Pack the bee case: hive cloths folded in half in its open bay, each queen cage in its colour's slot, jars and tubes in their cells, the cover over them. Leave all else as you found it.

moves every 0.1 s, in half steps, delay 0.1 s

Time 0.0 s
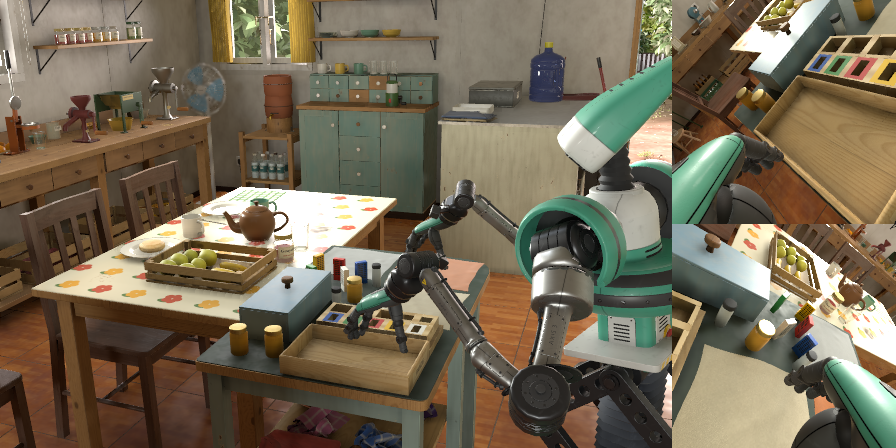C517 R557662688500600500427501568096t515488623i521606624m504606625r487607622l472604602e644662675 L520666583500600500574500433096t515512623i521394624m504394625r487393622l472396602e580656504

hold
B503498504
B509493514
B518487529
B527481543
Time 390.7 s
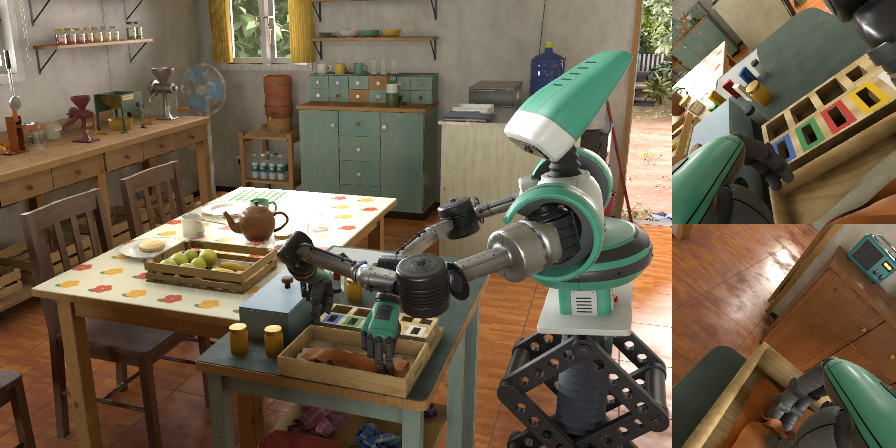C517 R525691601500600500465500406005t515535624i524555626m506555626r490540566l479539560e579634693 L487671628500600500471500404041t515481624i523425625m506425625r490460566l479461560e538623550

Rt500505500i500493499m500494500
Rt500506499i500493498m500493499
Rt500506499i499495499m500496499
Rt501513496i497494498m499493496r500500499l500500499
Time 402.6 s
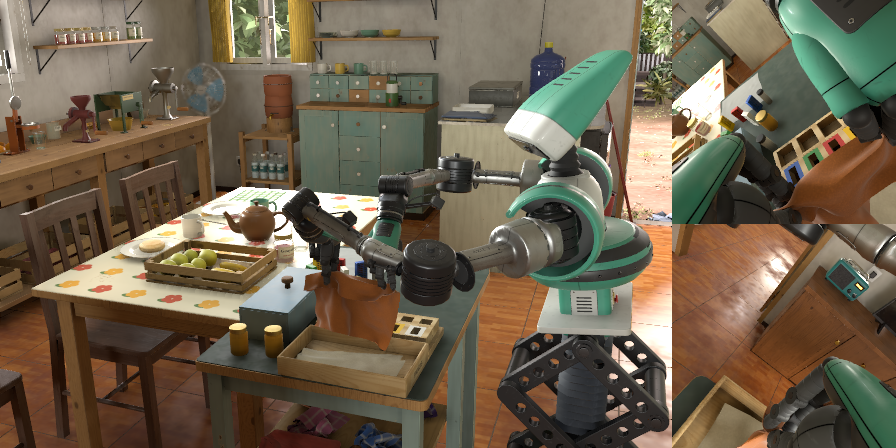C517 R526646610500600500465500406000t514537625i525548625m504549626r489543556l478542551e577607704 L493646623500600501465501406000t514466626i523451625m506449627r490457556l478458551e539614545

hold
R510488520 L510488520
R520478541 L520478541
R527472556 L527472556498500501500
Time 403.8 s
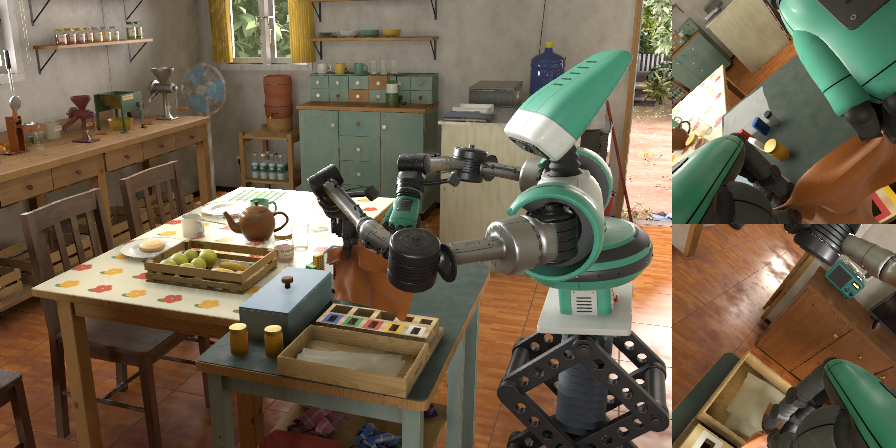C517 R541639638499600500465500406000t514537625i525548625m504549626r489543556l478542551e594606732 L507639651500600500465500406000t514466626i523451625m506449627r490457556l478458551e533612560

R542498573 L542496573e489494545
R544500572 L544500572e490494547
R544500572 L544498572
R544500572 L544500572
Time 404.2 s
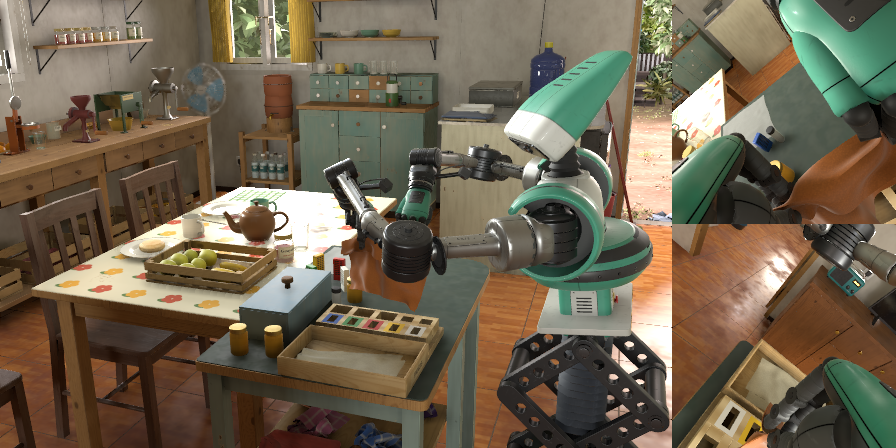C517 R550639653499600500465500406000t514537625i525548625m504549626r489543556l478542551e608609743 L516639666500600500465500406000t514466626i523451625m506449627r490457556l478458551e531611570

R545502574 L544502572
R545502574e580504537 L546502571
R544504572e582500531 L546502571
R543504570 L544504572
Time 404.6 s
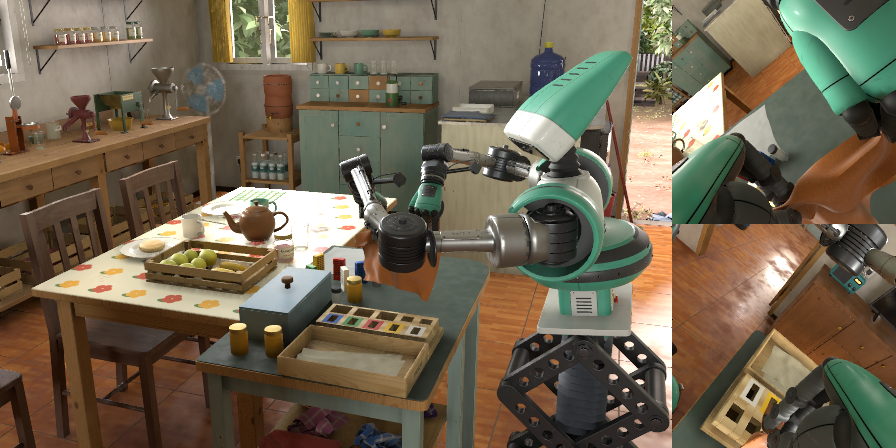C517 R559639669499600500465500406000t514537625i525548625m504549626r489543556l478542551e624610751 L525639681500600500465500406000t514466626i523451625m506449627r490457556l478458551e531610582

R541506571 L539506572
R538506573 L537506571
R533510573 L533508573e512492565
R530512572 L530512572e515492564
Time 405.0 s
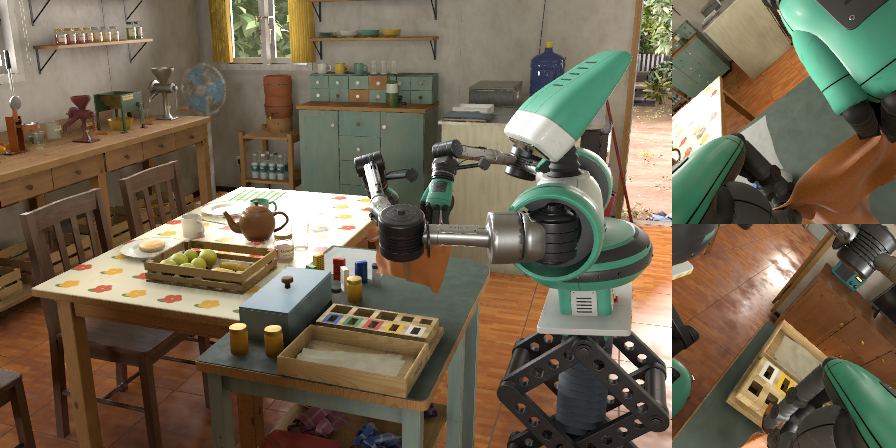C517 R567640684499600500465500406000t514537625i525548625m504549626r489543556l478542551e642611754 L533640696500600500465500406000t514466626i523451625m506449627r490457556l478458551e533610596

R528514571 L528516571e519496566
R526516567 L527516569
R522520565 L525518566
R522522563 L522522560
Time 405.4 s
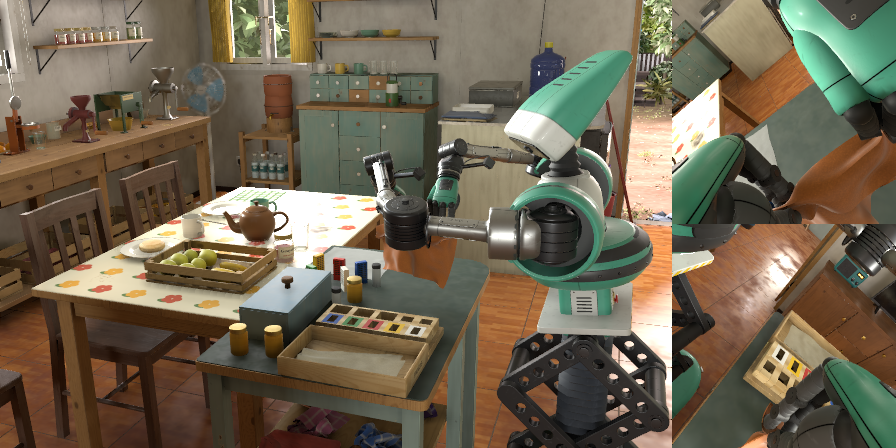C517 R573644698499600500465500406000t514537625i525548625m504549626r489543556l478542551e655610754 L539644711500600500465500406000t514466626i523451625m506449627r490457556l478458551e537609609

R522524558 L523526556
R521528552 L521530552e526494550
R517530545 L518530547e525490543
R511520528 L509518529
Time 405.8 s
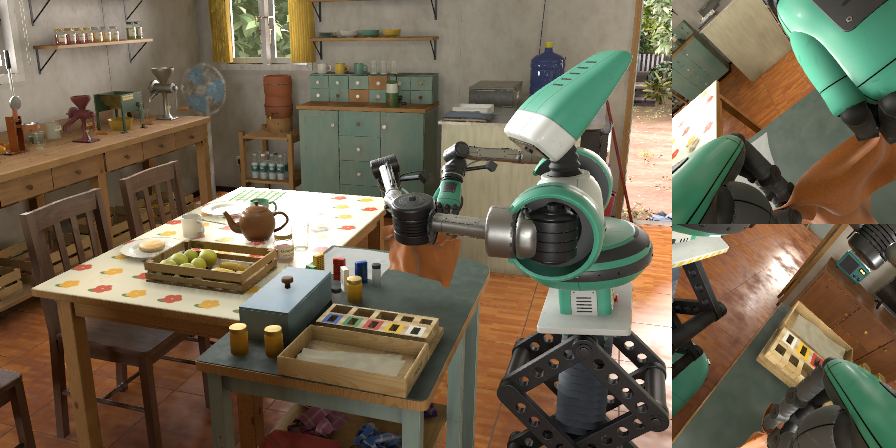C517 R577649710499600500465500406000t514537625i525548625m504549626r489543556l478542551e664610752 L543649723500600500465500406000t514466626i523451625m506449627r490457556l478458551e543609619

hold
L500498500
L499498498
hold
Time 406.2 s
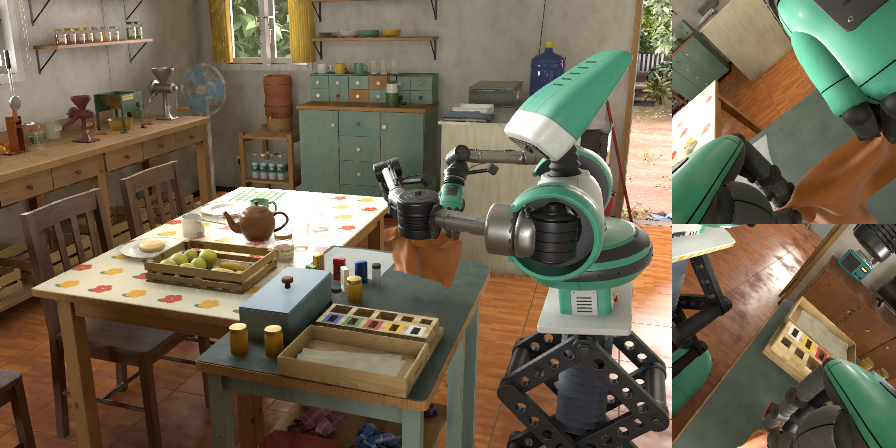C517 R578651712500600500465500406000t514537625i525548625m504549626r489543556l478542551e665610752 L544651725500600500465500406000t514466626i523451625m506449627r490457556l478458551e544609621

hold
hold
hold
hold
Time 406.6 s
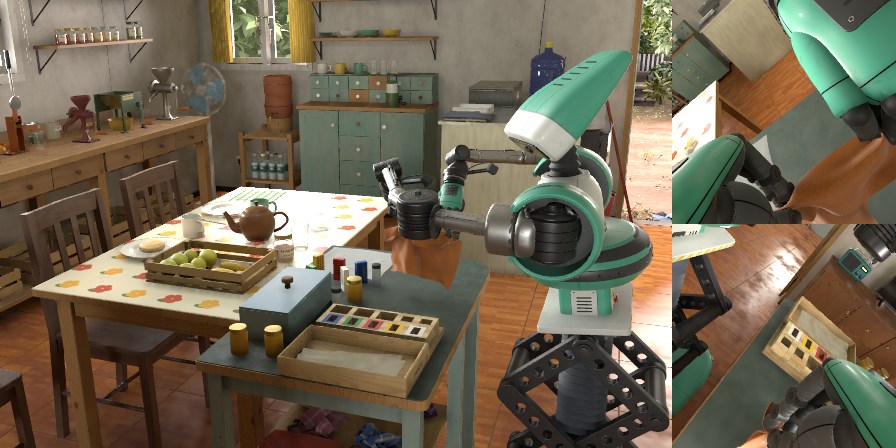C517 R578651712500600500465500406000t514537625i525548625m504549626r489543556l478542551e665610752 L544651725500600500465500406000t514466626i523451625m506449627r490457556l478458551e544609621

hold
hold
hold
hold
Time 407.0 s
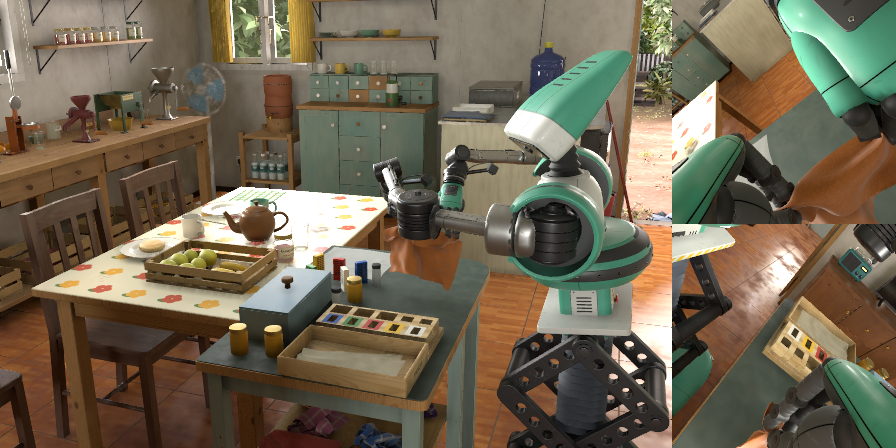C517 R578651712500600500465500406000t514537625i525548625m504549626r489543556l478542551e665610752 L544651725500600500465500406000t514466626i523451625m506449627r490457556l478458551e544609621

hold
hold
hold
Li497509495
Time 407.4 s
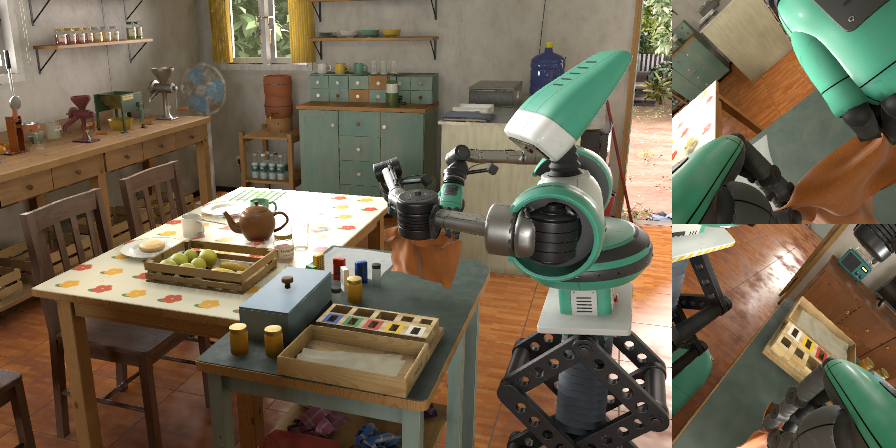C517 R578651712500600500465500406000t514537625i525548625m504549626r489543556l478542551e665610752 L544651725500600500465500406000t514466626i523451625m506449627r490457556l478458551e544609621

hold
hold
hold
hold
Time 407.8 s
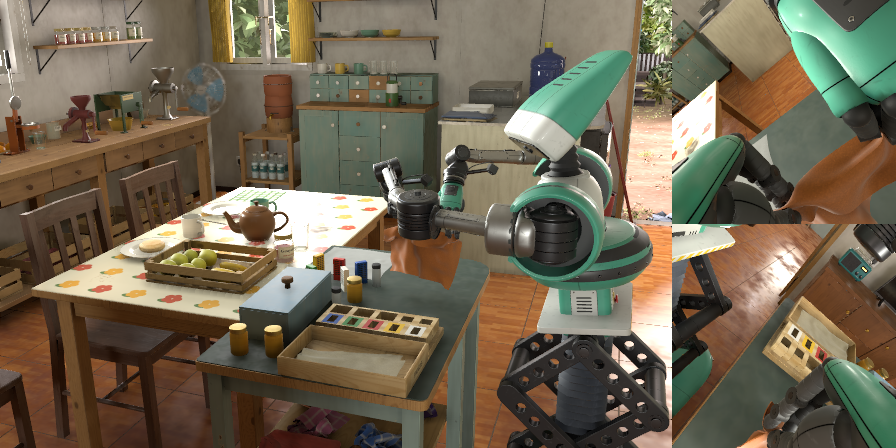C517 R578651712500600500465500406000t514537625i525548625m504549626r489543556l478542551e665610752 L544651725500600500465500406000t513466626i522451625m506450627r490457556l478458551e544609621

hold
hold
hold
hold
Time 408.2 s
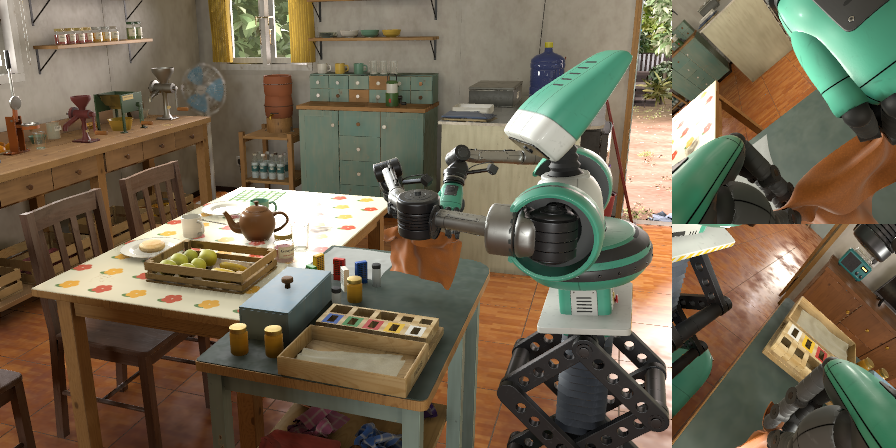C517 R578651712500600500465500406000t514537625i525548625m504549626r489543556l478542551e665610752 L544651725500600500465500406000t513466626i522451625m506450627r490457556l478458551e544609621

hold
R500502500 L499502498
R498514496 L498514496
R497528493 L498528492
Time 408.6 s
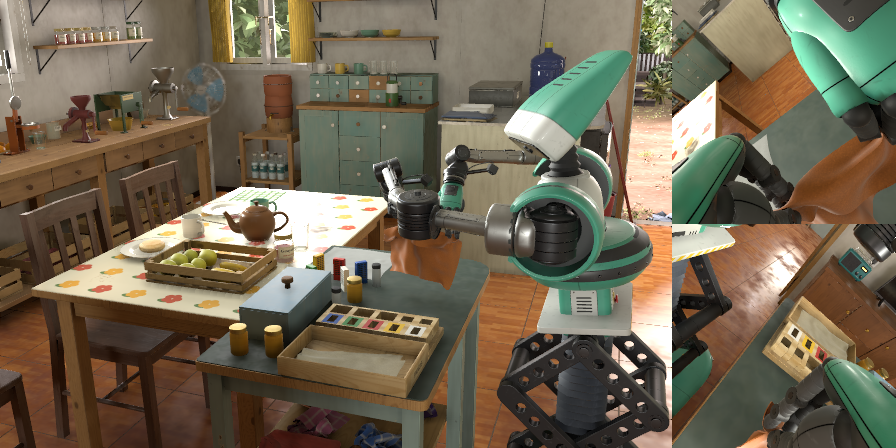C517 R578651712499600500465500406000t514537625i525548625m504549626r489543556l478542551e665610752 L544651725500600500465500406000t513466626i522451625m506450627r490457556l478458551e544610620

R497536488 L497536490
R496538487 L496538487
R496538482 L494538483
R492538479 L492538479
